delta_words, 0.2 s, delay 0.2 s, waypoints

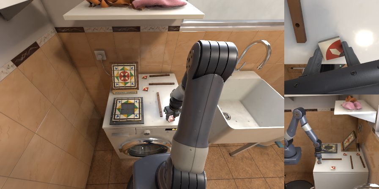R 195 693 407, 0 100 0, 95 0 32, 45. Base. Camera 711, 0 75 66, 100 0 0

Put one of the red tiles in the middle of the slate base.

R left 2 up 17 away 1 close 5 B500500500
